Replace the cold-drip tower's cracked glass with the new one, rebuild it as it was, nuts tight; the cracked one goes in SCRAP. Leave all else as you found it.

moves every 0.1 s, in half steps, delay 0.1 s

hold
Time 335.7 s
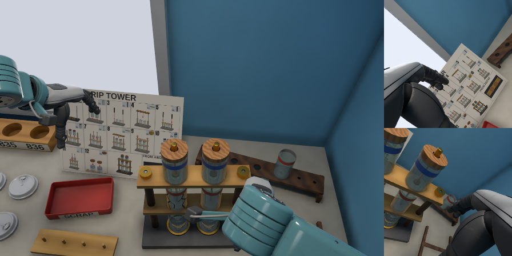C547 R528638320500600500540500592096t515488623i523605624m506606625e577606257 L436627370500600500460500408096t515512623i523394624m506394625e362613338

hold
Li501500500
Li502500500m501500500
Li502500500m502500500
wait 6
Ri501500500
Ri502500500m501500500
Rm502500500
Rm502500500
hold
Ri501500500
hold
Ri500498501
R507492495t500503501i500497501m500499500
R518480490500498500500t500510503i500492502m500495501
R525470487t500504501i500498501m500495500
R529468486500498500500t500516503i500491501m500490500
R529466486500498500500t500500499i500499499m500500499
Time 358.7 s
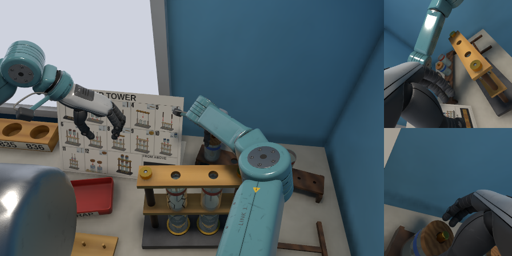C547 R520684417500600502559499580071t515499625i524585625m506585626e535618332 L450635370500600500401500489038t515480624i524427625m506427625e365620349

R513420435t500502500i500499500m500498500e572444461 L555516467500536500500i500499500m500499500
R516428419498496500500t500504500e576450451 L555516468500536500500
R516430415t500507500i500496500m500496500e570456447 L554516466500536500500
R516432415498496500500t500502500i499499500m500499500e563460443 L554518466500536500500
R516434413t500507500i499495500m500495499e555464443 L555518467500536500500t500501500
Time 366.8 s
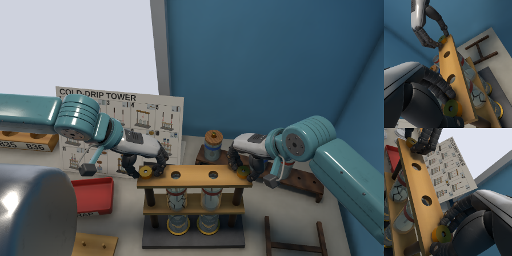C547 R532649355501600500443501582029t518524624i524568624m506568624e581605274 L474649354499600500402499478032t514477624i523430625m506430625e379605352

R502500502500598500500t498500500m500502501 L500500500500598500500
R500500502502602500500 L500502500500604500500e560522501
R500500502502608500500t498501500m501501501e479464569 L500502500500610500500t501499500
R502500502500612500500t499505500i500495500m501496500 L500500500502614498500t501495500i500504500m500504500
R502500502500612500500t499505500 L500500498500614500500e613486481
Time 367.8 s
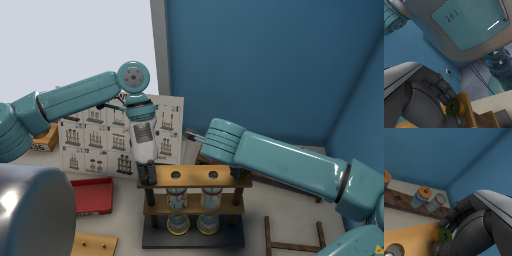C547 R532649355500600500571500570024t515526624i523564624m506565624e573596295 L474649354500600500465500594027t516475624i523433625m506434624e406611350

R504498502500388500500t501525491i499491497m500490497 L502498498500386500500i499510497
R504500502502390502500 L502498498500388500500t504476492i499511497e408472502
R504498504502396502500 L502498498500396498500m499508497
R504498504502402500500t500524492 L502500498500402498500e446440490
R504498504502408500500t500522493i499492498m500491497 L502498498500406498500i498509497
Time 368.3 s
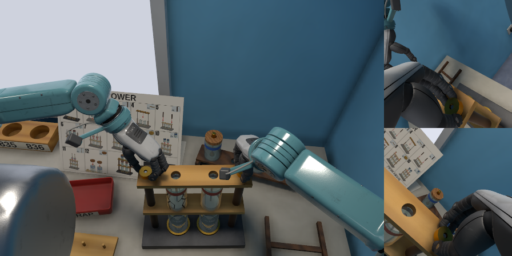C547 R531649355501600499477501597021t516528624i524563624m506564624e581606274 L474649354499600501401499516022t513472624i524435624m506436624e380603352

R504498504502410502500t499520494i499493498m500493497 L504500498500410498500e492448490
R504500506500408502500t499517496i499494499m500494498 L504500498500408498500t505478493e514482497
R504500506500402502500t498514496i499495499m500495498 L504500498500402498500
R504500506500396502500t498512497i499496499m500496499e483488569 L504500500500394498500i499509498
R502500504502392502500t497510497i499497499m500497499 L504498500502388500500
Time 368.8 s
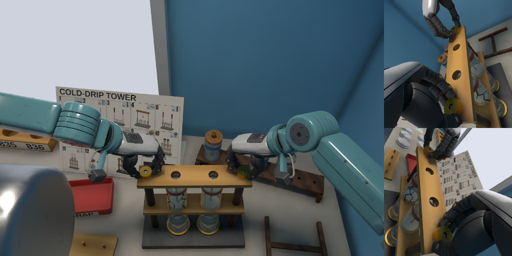C547 R531649355501600499416501555022t517527624i524564625m506565624e580605279 L474649354499600499418499443022t513472624i523435624m506436624e381596351

R502500506502414502500t499505499i499498500m500498500 L504498500502412500500t503489498i499504499m500504499
R502500506500456502500t500499500i500499500m500499500 L504498500502456500500t499500500i499500500m500501500
R500500506500512502500i501500500m500500499 L504500500502514500500t500501500i500499500m500499500
R502500504502568500500t499498500i500501500m500501500 L504500498500568500500t500501500i500498500m500498500
R502500502502598500500t499498500i500502500m500502500e527500423 L502500498500598500500t501501500i500498500m500498500e456516508
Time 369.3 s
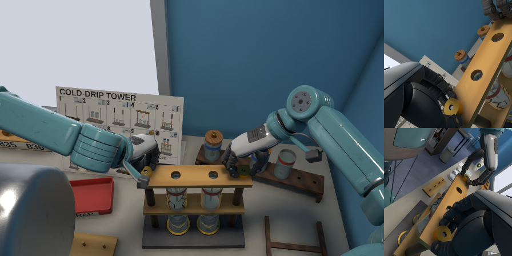C547 R531649355500600499400500506025t517526624i524566625m506566625e576604291 L474649354499600500457499409025t512474624i523434625m505435624e393592350

R500498502500602502500t500497500i499502499m500503500 L498500500500604498500t500501500i500497500m500498500
R500498502500598502500t500497500i500502499m500503500 L498500502500600498500t500501499i500500499
R500500502500594502500i500502500m500502500 L498500504500596498500
R500500500502592502500t499499500 L500498502500592498500i500501500
R500500500500594502500 L502500500500594500500e518564509
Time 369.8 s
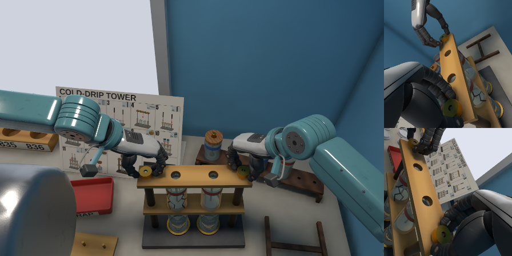C547 R532649356501600499441501580032t516523624i524569625m506570625e581605275 L474649354499600500403499476029t513476624i523433624m505432624e379600351

R500500502500596500500i500501500m500501500 L500502500500598500500
R502500502500600500500e488474541 L500502500500602500500
R502500502500606500500 L500500500502608500500
R502498502502612500500t499505500i499496500m500496500 L500500498502612500500t502497501i500502501m501503501
R500500502502614500500e456458598 L500502498500614500500t502502501i500499501m501500501e611494483
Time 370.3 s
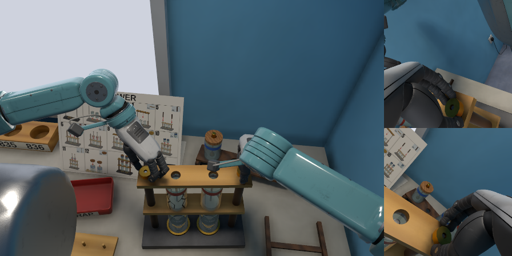C547 R532649355500600499525501597033t516522624i524571625m506571625e579601281 L474649354500600500421500561029t514477623i523433625m505432624e390613353

R500500502500592500500t500501500i500496500 L500500498500594500500t502496500i500499500m501500500e599472481
R500500500500550500500t501503499i500501500m500501500 L500498500502550502500t501487497i500504498m500504498
R500500500t502512497i500497499m500498499 L500500500502516502500t501477493i499509497m499509496
Rt503521495i499493498m500494498 Lt502476492i499509497m499509496
Rt503527492i498489497m499490496 Lt502476492i499510497m500509497
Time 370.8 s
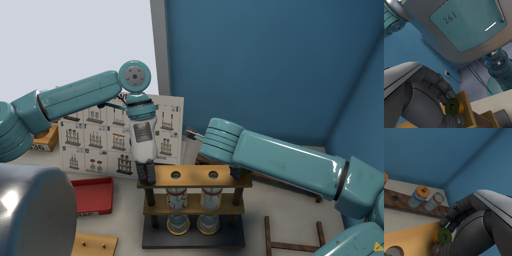C547 R532649356500600500578500563028t514524624i524567625m506567625e572595297 L474649354500600499473501596024t516474624i523435624m506436624e409610349

Ri499492498 Li499510498
Rt503526492i499491498m500491497 L502498498502498502500
R504500502500468500500 L502500498502466502500e460490510
R504500502498422500500 L502500498502422502500
R502500502500394500500t503523493i499494498m500493498 L500500498502394500500t503477493m499507498e389488519
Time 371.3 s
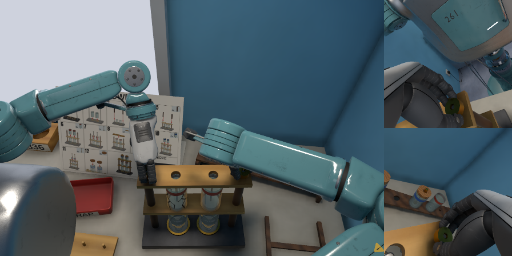C547 R531649355500600500572500569022t514527624i524563624m506564624e573595295 L474649354500600500465500594022t515473624i524436625m507437624e406609350

R502500502500386500500t502518494i499496498m500495498 L500500498500386500500t503479494i498508498m499506498
R504500502500390502500t501514496i499498499m500497499 L502500498500390500500
R504500504502396502500t500511497m500498499 L502500500500398498500t503481495i499507498m500506498e430444491
R502500504502402502500t499513497m500497499 L502500500500404498500t504483495i499505498m500504498
R502500504502408502500t499518494i499494498m500495498 L502500500500410498500t504485496i499504499m500503499
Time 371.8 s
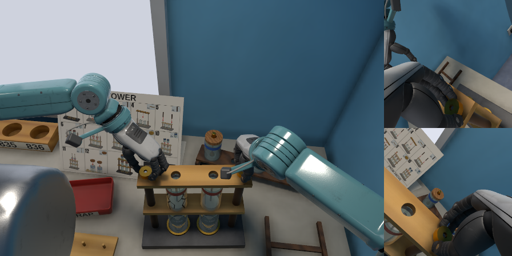C547 R531649355500600499485501599023t516527624i523564625m506565624e581605275 L474649354499600500403499525022t514474624i523437625m506436624e382602352

R502500504502414502500t499520494i499492498m500493498e496498510 L502500500500414498500t504486497
R502500504502414502500t499521494 L502500498500414500500t504482495i499506498m500506498e514458489
R502498504502410500500t499523492i499491497m499492497 L502500498500412500500t504478493i499509497m500508497e526488499
R502500506500406500500t499522493 L502502500500406500500
R502500504500398502500t498520493i499491497 L502500500502398500500t504477493i499511497m500511496
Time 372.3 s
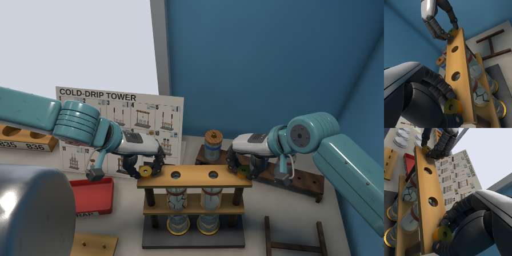C547 R532649355501600500418501557022t516528624i524565625m506565624e580604278 L474648354500600499415499447022t514473624i523436625m506435624e381588348

R500500504500400502500t498514496i499494498m500495498e474488581 L502500500502400502500t503484496i499508498m500508498
R500500504502436502500t500504499i500498500m500498500 L502500500502438500500t501495499i499502499m500502499
R500498504502488502500t500499500i500501500m501500500 L502500500502490500500t500501500i500499500m500499500
R500500504500548500500t500498500i500501500m500501500 L502500500500548502500t501501500i500498500m500499500
R500500504500588500500t500498500i500502500m500502500 L502500500500588502500t501502500i500498500m500498500e428522511
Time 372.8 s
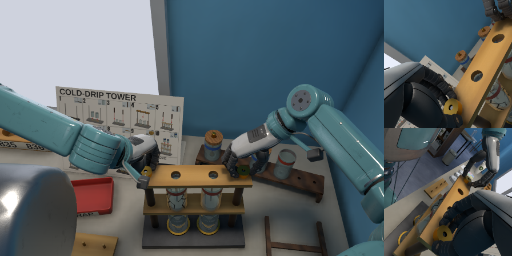C547 R532649355500600500400500499024t517527624i524566625m506565625e576603292 L474648354501600500461500408024t513474624i523435625m506434625e394584347

R500500502502598500500t500498500i499502500m500503500 L500500500500600500500t501502500i500497500m500498500
R500498500502594502500t500498500i499502500 L498500500500596500500e444520505
R500498500500588502500 L500500502500590500500
R500500500500586502500i500499500 L500500502500586500500t500501500i500499500m500498500
R500500502500584502500i500499500 L500500502500586498500i500499500e495582518
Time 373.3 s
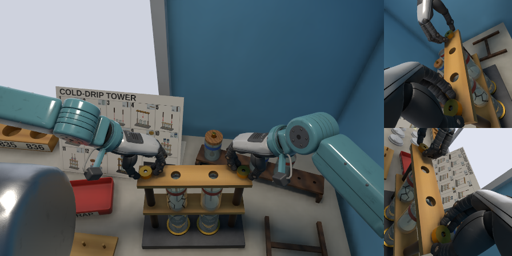C547 R532649355501600500431501572030t516524624i523569625m506569625e581605276 L474648354499600500406499466030t515476624i524432625m506432625e380590349

R500500502500588502500i501500500m500501500e500494496 L500500502500590498500m500499500e517602519
R502500502500594500500i500501500 L498502502500596500500
R502498502500602500500 L500500500502604500500
R502500500500608500500t499500500m500501501 L500502498502610500500i500499500m501499500
R500500502500612500500i500497501m500496501e466456590 L500502498500614500500t500495500i500503500m501504500
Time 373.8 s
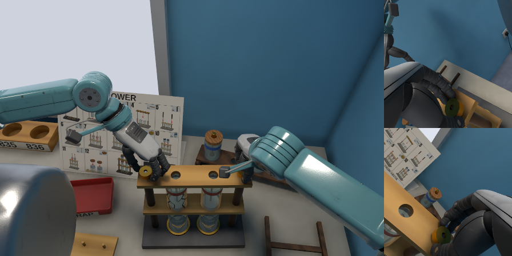C547 R532649355500600499507501600031t516523624i524569625m506570625e580602277 L474648354500600500412500548032t515477624i524431625m506430625e386610353

R500500502500612500500 L500500500500614500500e617490483
R500500502502584500500i500499500m500498500 L500500500502584500500t500501500
R500500500500538500500t501508499i500499499m500499499 L502498498502538502500t500499499i500498500m500499500
R500500498498482500500t501517496i499495498m500495497 L502500498504480502500t501492498i500501500m500501499
R500500500498428500500t502526493i499490497m500491496 L500500500504428502500t501482496i499506499m499506498e421498518
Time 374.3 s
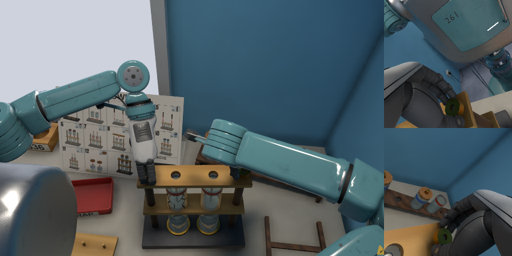C547 R532649356500600500574500567029t515523624i524567625m506567625e572594295 L474648354501600499472502596028t515477624i524433625m507433625e408610350

R502500500500398500500t502525492m500491496 L498500500502396502500t502474492i499511497m499511496
R504498500502388500500t501525492i499491498m500490497 L500500498500386500500t504476492i499509497e388482509
R504498502502390500500 L502498498500390498500t505476492i499510497m500510497
R504498504502398500500 L502498496498398498500m500509497
R504498504502404502500t499523492 L502498496498404498500t506476492i498510497
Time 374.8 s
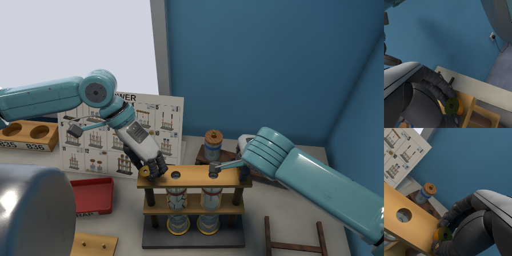C547 R531649355500600499501501600021t518528624i524563625m507564624e580603277 L474649355499600501409499542021t512472623i524435624m506436624e385607352

R504498504502408502500t498520494i499494498m499493497 L502498496500408498500t507477493e475430487
R504500504502412502500t497516495i499496498m499495498e497498512 L504498496500412498500t507478494i498509498m500508497
R504500504502410500500t497513497i499497499m500496499 L504500496500410500500t507480494i499508498m500507497
R504498504502406500500t497512497i499498499 L504500496500406500500t507482495i499507498m500506498
R504500506502400502500t497514496i499496499m500495498e493496532 L504500496500400498500t506487497i499505499m500504499e551534512
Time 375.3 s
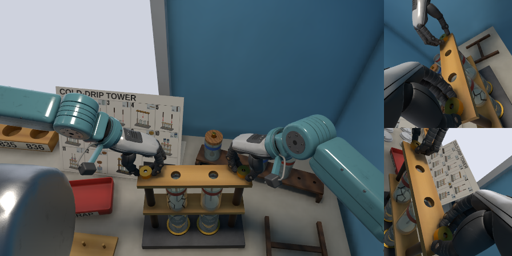C547 R531649355501600499427501568022t518527624i524564625m506565624e580604276 L474648354499600500408499461021t512472624i524435625m506436624e380591349

R502500506502394502500i499495499m500494498 L504500498502392498500t506489498m500504499
R500500506500406500500t498508498i500496499m500496499 L504500498502404498500t504493498i499503499m500503499
R500498506500446502500t499501500i500499500m500499500e480488547 L506500498502446500500t500499500i500501500m500501500
R500500506500500502500t500499500i500501500m500501500 L506500498500502500500t499500500i500499500m500499500
R500500506502558500500t499498500i499502500m500501500 L504500498500560500500t501501500i500498500m500499500
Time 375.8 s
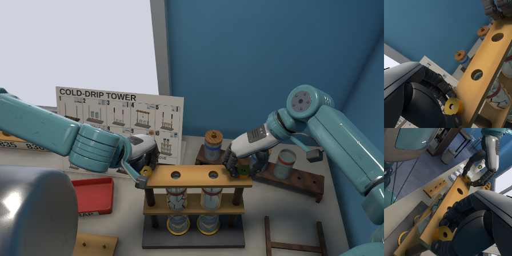C547 R532648355500600499400500497023t519527624i524565625m507566625e575603292 L474648354500600500463500407023t512473624i523434625m506435625e393593350

R502500504502594500500t499498500m500502500 L504500498500596500500t501501500i500498500m500498500
R502498500500602500500t499498500i500502500m500503500 L500500500502604500500t501502500i500497500e428530505
R500498500500600502500t500498500i500502500m500503500e515506437 L500500500502600498500t500502499m500497499e448518500
R500500502500596502500t500498500 L500500502500596498500t500502499i500499500m500498499
R500498500502592502500t499498500m500502500 L500498502500592500500m500499500
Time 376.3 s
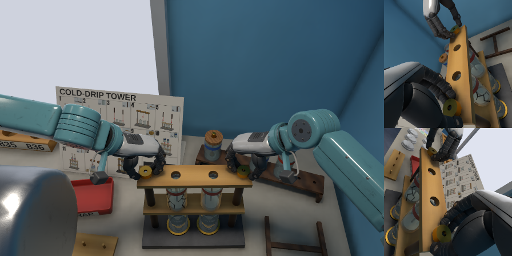C547 R532649355501600499424501565030t518524624i524569625m507569625e580605277 L474649354500600500410500457030t512476624i524431625m506432625e380599351

R500502500500590502500t499499500m500501500 L500502502500592500500e510536506
R500500502500592502500t498500500 L500500502500594500500
R500500502500596500500i500501500 L500500500500596500500t501500501
R502500502500602500500 L500502498500604500500i500499500m500499500
R502500502500608500500t499503500i500497500m500497500e473454575 L500502500502612500500t503498501i500502500m500502500
